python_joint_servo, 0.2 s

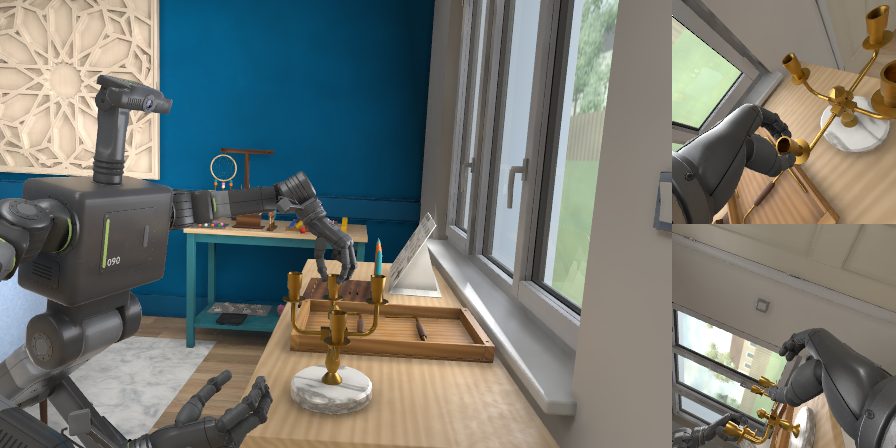R joints 64 59 -87 74 -129 -57 -51, 583 -279 168, 11 90 42, 99 -15 5, 50, tips 15 14 125, 24 79 125, 6 79 125, -10 40 66, -21 39 59. L joints 107 48 -86 112 65 -81 64, 536 178 217, 2 1 -100, -100 1 -2, 22, tips 14 -28 124, 23 -65 125, 6 -66 125, -10 -43 56, -22 -42 51. Torso joints 197. Base. Camera 939 -850 499, -36 92 -14, 93 37 5
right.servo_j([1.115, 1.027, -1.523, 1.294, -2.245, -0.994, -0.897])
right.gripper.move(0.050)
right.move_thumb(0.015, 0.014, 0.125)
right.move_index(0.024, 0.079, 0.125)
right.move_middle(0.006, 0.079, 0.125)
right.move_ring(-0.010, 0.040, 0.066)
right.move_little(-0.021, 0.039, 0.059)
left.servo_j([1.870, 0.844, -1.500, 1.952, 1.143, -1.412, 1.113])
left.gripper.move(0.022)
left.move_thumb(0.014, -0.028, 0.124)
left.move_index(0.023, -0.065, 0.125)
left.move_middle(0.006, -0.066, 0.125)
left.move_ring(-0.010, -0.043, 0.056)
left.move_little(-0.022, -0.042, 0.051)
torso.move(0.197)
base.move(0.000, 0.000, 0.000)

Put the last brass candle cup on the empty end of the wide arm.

right.move_ring(-0.010, 0.041, 0.065)
left.servo_j([1.871, 0.842, -1.499, 1.951, 1.145, -1.415, 1.113])
left.move_thumb(0.014, -0.027, 0.124)
left.move_index(0.023, -0.066, 0.125)
left.move_middle(0.006, -0.067, 0.125)
